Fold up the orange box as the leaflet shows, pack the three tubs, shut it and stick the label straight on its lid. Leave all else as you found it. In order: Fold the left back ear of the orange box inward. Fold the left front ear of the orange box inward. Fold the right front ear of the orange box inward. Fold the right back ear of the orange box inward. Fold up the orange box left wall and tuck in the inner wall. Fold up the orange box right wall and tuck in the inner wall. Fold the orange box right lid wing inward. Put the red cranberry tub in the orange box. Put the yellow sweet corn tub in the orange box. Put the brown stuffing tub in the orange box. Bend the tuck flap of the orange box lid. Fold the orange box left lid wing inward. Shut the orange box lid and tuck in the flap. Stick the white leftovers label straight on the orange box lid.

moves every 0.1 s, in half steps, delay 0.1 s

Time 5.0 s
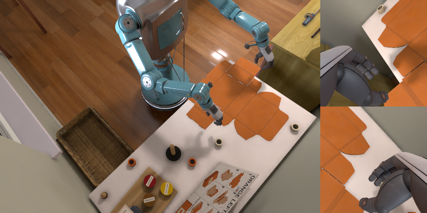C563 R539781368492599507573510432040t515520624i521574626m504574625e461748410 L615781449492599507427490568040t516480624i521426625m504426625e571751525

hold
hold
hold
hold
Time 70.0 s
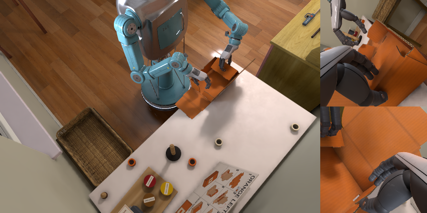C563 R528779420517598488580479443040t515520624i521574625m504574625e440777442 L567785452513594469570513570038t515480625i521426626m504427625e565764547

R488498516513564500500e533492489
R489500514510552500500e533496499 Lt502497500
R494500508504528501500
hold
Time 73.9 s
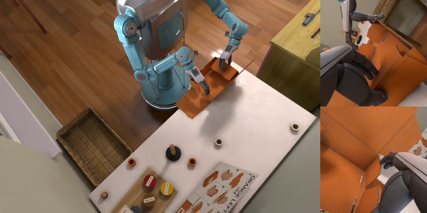C563 R525787421510599489556486418096t515465608i521625610m504626612e442778443 L567785451513594469570513570037t515479624i521427625m504427625e565764547

hold
Lt502496500i500505499
hold
R500500500500500500500 L500500500500500500500
Li500505500
R501502498t500505503i500498501m500498501 L501502498
hold
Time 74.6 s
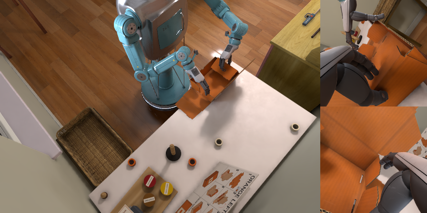C563 R525787421509599490556486418096t515466609i521625610m504626612e443778443 L567785452513594469570514570037t516479625i521428625m504427625e565764547

Lt501496500
hold
Ri500500501 Lt500496499i500503499
R500504497498500499500e493498492 L498504499
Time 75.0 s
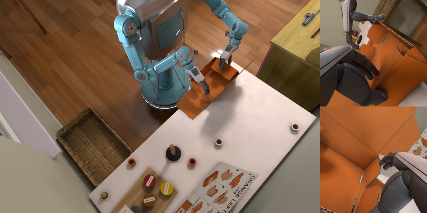C563 R525787421509599490556486418096t515468609i521624611m504624613e443778443 L567785451513594469570514570037t516479625i521428625m504427625e565764547

R499506494497500498500e488496486 L497504500499502502500
Re490498490 Li500503500
R500506497 Li500502500
hold
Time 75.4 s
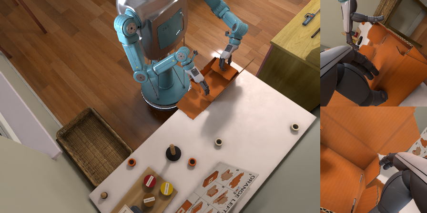C563 R525787421510599489556485418096t516467609i521624612m504624613e442777441 L567785452512594468570515570036t515479624i521428625m504427625e565764547

hold
R502486494508498506500 Li500501500
R503468490516498512500 Lt500496500
R506466489514498511500t500502502i500499500m500499501e541482475
R506478492510498507500t500502502i500498501e527482473
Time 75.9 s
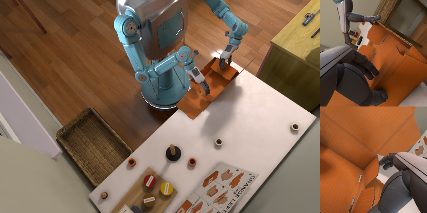C563 R525782420504600497557495418096t516470611i521623612m504624613e448775438 L567785452512594468570515570036t515479624i521428626m504427625e565764547

R506486492508498506500t500498500i500500501m500500501e520484473
R505492494t499503503i501495505m500495505e512490484 Li500501499
Rt499508506i501490508m500490508e505496494 Lt500497499
Rt500510506i500494504m500493505
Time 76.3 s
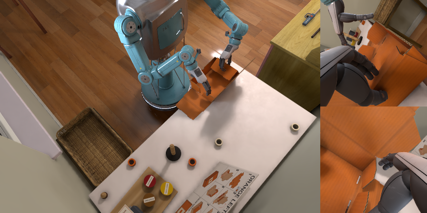C563 R526781419501600501558500418096t515472614i521621615m504621616e450773435 L567785452512594468570515570036t515478625i521427625m504427625e565764547

Ri500494503m500495503 L500500500i501501500
Rt500502502i500496502m500499500
Rt500503500i500492503m500497500 Lt500498500
Rt500511503i499488505m500493502
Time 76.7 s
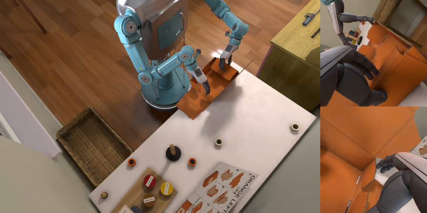C563 R526781419501600501558500418096t515480619i521612620m504614620e450773435 L567785452512594468570514570036t515478624i521427625m504427625e565764547

Rt500512503i499489504m500492503
Rt500510503i500493502 Li500502500
R500498500502500501500t500490497i501508498m500502501 Lt500499500
R501494498503500502500t500489497i501512496m500506499e507492488 L498502499
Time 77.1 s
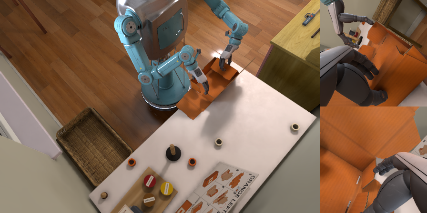C563 R526780419501600501558500418096t515490622i521603624m504607623e451773435 L567785452512594468570515570037t515479624i521427625m504427625e565764547

R501492498503500502500e506490485
R501496498t500498499m500503499 L498502499
Li500501500
hold
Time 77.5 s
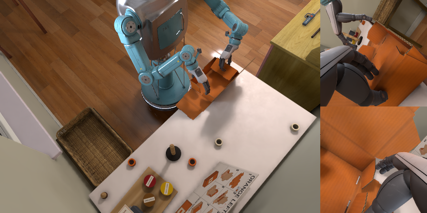C563 R526779419500600502558502418096t515481619i522613620m504613622e452771433 L567785452512594468570515570037t515479625i521428625m504427625e565764547

Lt499498500
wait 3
R499500502
Lt500498499
Li500500501
hold
hold
R500502497t500498499i500502499m500502498 Li500500499
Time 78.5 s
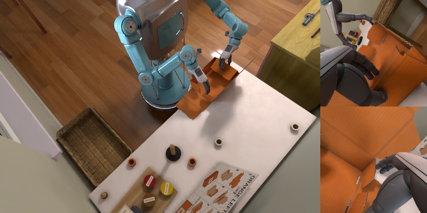C563 R526779419500600502558502418096t515481619i522613620m504613622e452771433 L567785452512594468570515570037t515479624i521427626m504427625e565764547

R499506494497502500500t499496498i500504497m500504497e494496488
R500510493e492496487
R500510493497502500500t500498499 Lt500498500
R500510497
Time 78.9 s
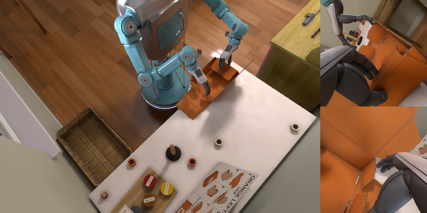C563 R526781418500600501557501418096t515478617i522616618m504616619e450771431 L567785452512594468570515570038t515479624i521427625m504427625e565764547

R498512499502502501500
R500514500
R499514502502500501500t500499500
R494510508503500502500
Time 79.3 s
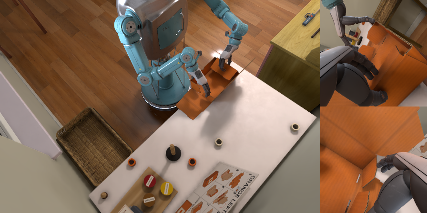C563 R526783418499600501556501417096t515477617i521617617m504617619e450772432 L567785452512594468570515570038t515479624i521427625m504427625e565764547

R489508512506500505500i500499501 Lt501498500
R485510514508500506500
R485512514i499496503 Li500502500
R487518510497500498500i499494503
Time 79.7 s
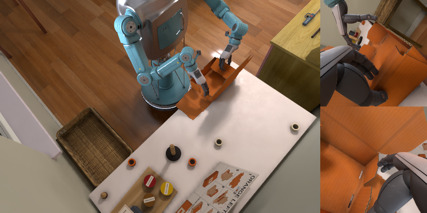C563 R523784421498600504556504417096t515477617i521620616m504617619e448772433 L567785452512594468570515570038t515479624i521427625m504427625e565764547

R492522507486500492500i500493503
R494524505481500489500i500493503 Lt500498500
R498522503483500490500
R498516503489500494500i500495503
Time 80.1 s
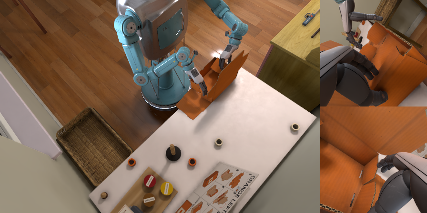C563 R523788421507599490556488418096t515477617i521617617m504617619e441775435 L567785452512594468570515570038t515480624i521427625m504427625e565764547

hold
Ri500494503 Li501501501
hold
hold
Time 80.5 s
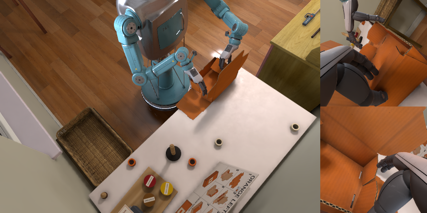C563 R523788421508599489556486418096t515477617i521617618m504617619e440775435 L567785452512594468570515570038t515480624i521427626m504427625e565764547

R502510501503504502500i501494502 Li500501500
R506512505503512502500
R510512507503518502500 Li500501499
R510512507505522504500 Lt501497500
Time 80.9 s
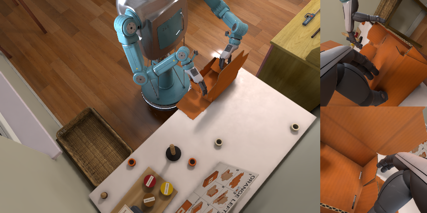C563 R524788422508599488548486413096t513477617i521617617m504617619e443776438 L566785452512594468570515570038t515480625i521427626m504427625e565764547

R512512507505522504500
R515512506504522505500t503501500
R515512506504524505500t504501500i500493503
R514512505505524504500t505501500
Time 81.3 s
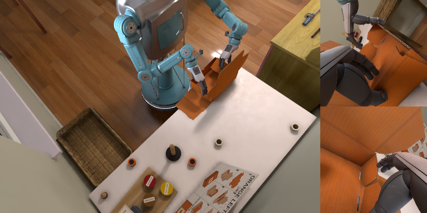C563 R527788423506599487533486407096t513477617i521617617m504617619e450776442 L566785452512594468570514570038t515480625i521427625m504427625e565764547

R514512505505524504500t505500500e537494515 Li500501500
R514512505505522504500t505500500i500493503
R509512504505516504500t505500500
Rt505500500i500492503
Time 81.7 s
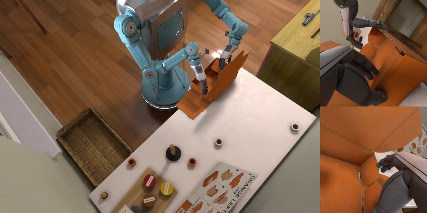C563 R529788424504599486522486403096t514478617i522618617m504617619e455775444 L566785452512594468570514570038t515479625i521427625m504427625e565764547

Rt505499500 Lt501497499
Rt505499500
Rt506499500i499492504
Ri499491504 L501504498501500498500t501496500m500501500
L501508498504500495500
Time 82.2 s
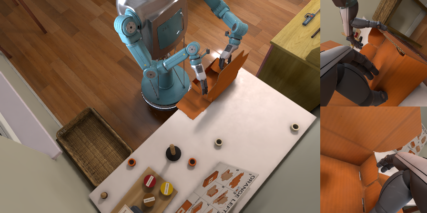C563 R529788424504599486522486403096t515477617i521618617m504617619e456775445 L567785452512594468570514569037t515479624i521427625m504427625e565764547

L502512497506500492500
Ri499491504 L502514497508498493500t501496499
L502516494508498493500
Ri500491504 L502516494507500490500
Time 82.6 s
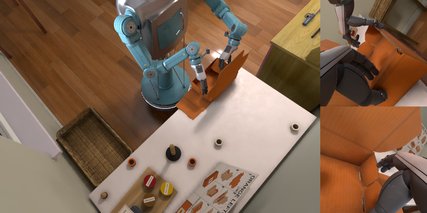C563 R529788424504599486522486403096t516477617i521617617m504617619e456775445 L567787452517595473570507571035t515478624i521428625m504428625e566764546

L504516495507500490500t501499500m500501500
L504516495504500491500t500496500i500503500m500502500
Rt504500500 L505516494500498490500t501489499i500507499m500504499
Rt503500500i500491504 L505514494497498490500t501483496i499510497m500505498
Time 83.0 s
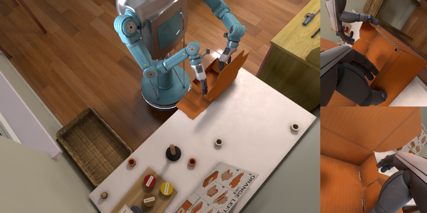C563 R529788424504599486522486403096t517477617i521617618m504617619e456775445 L568789451523594476571501571033t515477624i521430625m504429625e566763545

L505516494496498492500t501486497i499507498
Rt501500500 L506516492496498492500t501492498i500503499m500501500
Ri500490504 L503516492497498490500t502497500i500500501m500498501
Rt500500501 L504518491496498489500t502499500i500497501m500497501
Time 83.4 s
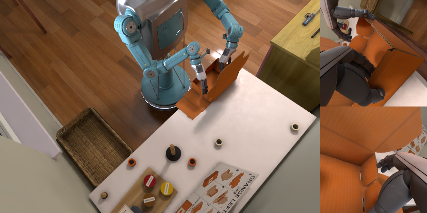C563 R529788424504599486521485403096t517477617i521617618m504617619e456775445 L569791451531591474569497572025t514473623i521434624m504433624e565764546

L504518491496498489500t502501501i500496501
Rt500500501 L504516491497498490500t501502500m500498500
L506514492497498490500t500502500i500498500
Ri499491504 L506514492494498491500i500498500m500498500
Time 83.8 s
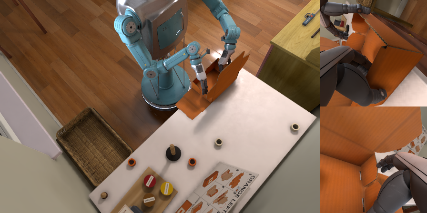C563 R529788424504599486521485403096t516476617i521616618m504617619e456775445 L570793449537589472568495573031t516476624i521430625m504430625e563766546

Rt500502500 L506512495494498491500t500498500i500501500m500500501
L505510496496498492500t500493499i500505500m500502500
Rt500502500 L505506496499500494500t501487497i500508498m500504499
L502504497
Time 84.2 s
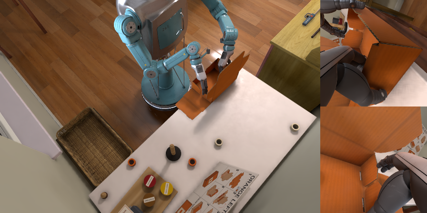C563 R529788424504599486521485403096t515477617i521617618m504617619e456775445 L571795448543585470567493574026t515473623i521433625m504431625e562767547

Lt501492498i500505499m500503499
Lt500496500i500502501m500501501
Ri501490504 L498502496t500498501i500501501m500500501
L509508492496498495500i499500500
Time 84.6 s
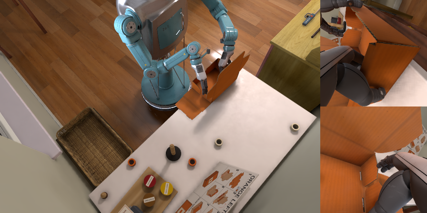C563 R529788424504599486521485403096t515477617i521617618m504617619e456775445 L571795448543585470567492574024t515473624i521434625m504433625e562766547

L518516486493498490500t501496499i500501499
L517516490494498491500t502486496i500507498m500503499
R498512499i500491503 L510510497496500495500t503476491i500515495m500507497
L506508499t503473489i499518494m500508497
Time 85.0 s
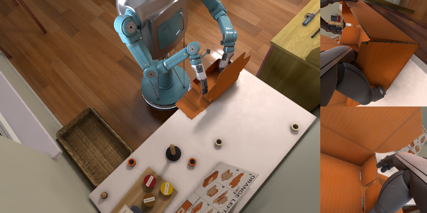C563 R529788424504599486521485403096t516477617i521616618m504617619e456775445 L574797447548582467566491575017t516467623i521436624m504436624e562767548

L504506498t503473489i499520493m500509497
Rt499501500 L504504498
L503504500i499519493m500508497
Rt499500500 L504504501498498499500t504474489i498519493m500509497
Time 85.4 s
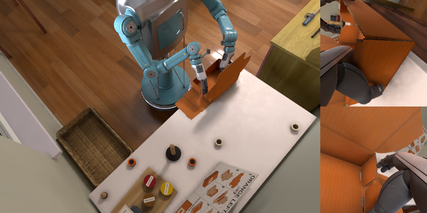C563 R529788424504599486521485403096t516478617i522616618m504617619e456775445 L574797447548581467566491575011t515465622i522438624m504438623e562767548

L504504501i498520492
L506504502
Ri499492504 L506504502500500497500
L506506502490500490500
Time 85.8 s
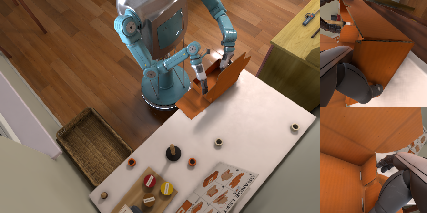C563 R529788424504599486521485403096t515478617i522616618m504617619e456775445 L575797447548581466566492575010t514464622i519439624m504438624e561767549

L503508502481500481500
L502508504476498475500
L502510504475498474500t506476489m501511495
L502508501481498481500
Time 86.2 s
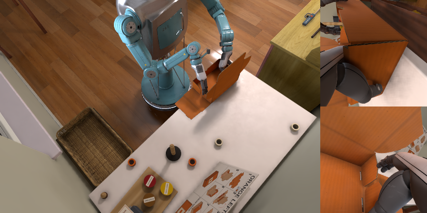C563 R529788424504599486521485403096t515478617i520617618m504617619e456775445 L575797448558568455565494576010t514463622i519438624m504438625e558770556

Rt500499500i501491503
Rt501499500
hold
Ri502491504
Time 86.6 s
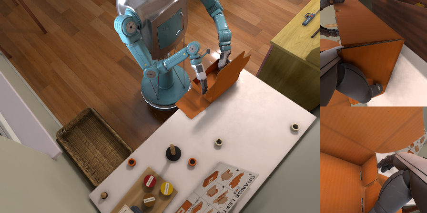C563 R529788424504599486521485403096t515477617i520616617m504617619e456775445 L575797448559567454565494575010t514463622i519439624m504438625e558770557

L503512500493496490500t505480492i501517494m500510496
L503514500487496483500t505484494i501514495m500508496
L503514500484496481500t504488496i500512496m500507496
Rt501501500 L502518501486496485500t502488496i499510497m500504498
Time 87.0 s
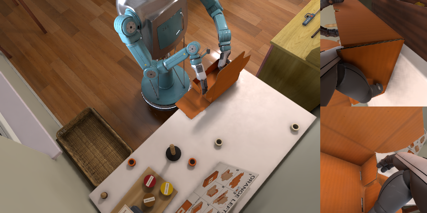C563 R529788424505599485521485403096t515476617i521616618m504617619e456775445 L575796448561563452565494575010t516463622i521438624m504438624e557770558

L503520500490496487500t501490497i499509498
Ri502492504 Lt501491498i499508498m500503499
Lt501492498
L503520500490496487500t501493498i499508498
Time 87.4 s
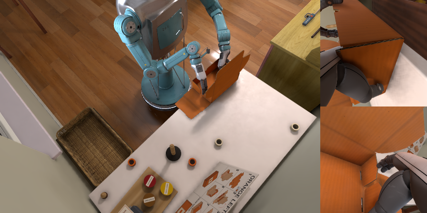C563 R529788424505599485521484403096t516477617i521616618m504617619e456775445 L575796448561563452565494575011t516464623i521438625m504438625e557770558

L503518500496496495500t502483493i499514495m500506497
L506516499510496507500t503475489i499520492m500509496
L507512498520496517500t503475488e508496469
L506506495523496522500
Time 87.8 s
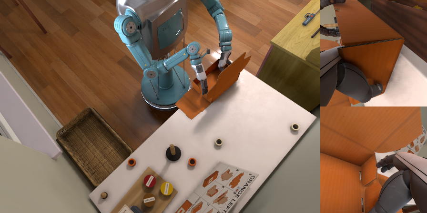C563 R529788424504599486521485403096t516477617i522617618m504617619e456775445 L575797448554575460566493575007t515462622i522440624m504439624e560769554

Rt499500500 L502506497512498511500m501508497
Ri500491503 L500510500490498487500
L498514503474498471500t504476489
Ri499492503 L498516503468500466500
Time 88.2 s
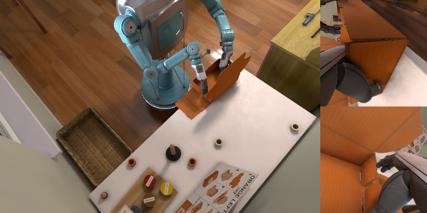C563 R529788424504599486521485403096t515477617i522616618m504617619e456775445 L575797448560566455564494576007t516462622i523440624m505439624e558770555

L498516503475500474500
L499520502486500482500
Ri500498501
Rt501500500i500502499
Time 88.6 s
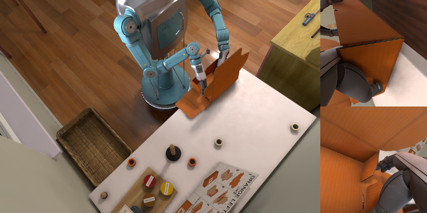C563 R528789425503599488521488403096t514477617i521609621m504617619e456775445 L575796448563560451565494576007t515462622i523441624m505440624e555771559

Rt502500500i500504498
Ri500505498 Lt503479491i498515494m500506497
Ri500505498 L504528498490498490500t502484494i498511496m500504498
Rt502500501 L504528498490498487500t502488496i498508497m500503499
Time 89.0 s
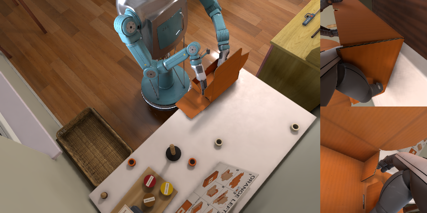C563 R528789425503599489521488403096t515477617i521615619m504617619e456775445 L575796448563560451564495576007t515462622i522441624m505440624e555771559

L504530498490498487500t501491497i498507497m500502499
L504530498490498487500t501493497i499505498m500501499
Lt501494498
L505532496t501494499i500504499m500501500
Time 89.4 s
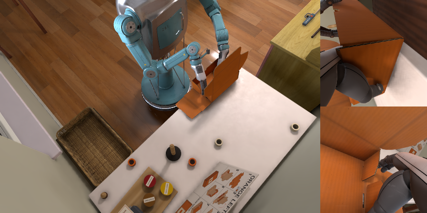C563 R528789425503599489522488403096t514476617i521616618m504617619e456775445 L574795448564558450564495576009t515464622i521440624m505440624e555771560

Rt503502501 Lt501495499i499503499
Lt501495499m499500500
Rt503502501 Lt501496499
R507504490500502503500 L509530494495500494500t502486495i500509497m500503498
R513502485504500505500t503503501 L513530490500502500500t503476489i500516493m501507497
R520502480505500506500 L516526485504504505500t504474488i499517493m501508497
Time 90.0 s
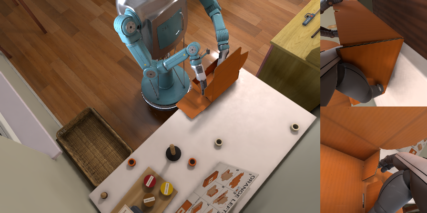C563 R529789424501600490522490403096t515476617i521616618m504617619e457774445 L575796448562562451565494575007t516464622i522442624m504441623e557770558

R519504477505502506500 L517520483505506506500m500506498
R519504477504502505500 L519516481506506509500
R518504479504502505500 L515512483506508512500
R517504480505500506500 L512508487507510515500
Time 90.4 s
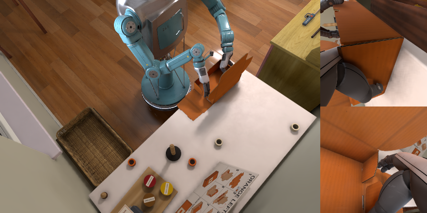C563 R532789421498600494522495403096t516477617i521616618m504617619e462772443 L578798445556570456567493574005t514463622i520444623m504443623e563766552

R517502480505500506500 L511506488510510517500
R515502486 L507506490508508513500
hold
R504500498500502500500 L498508499
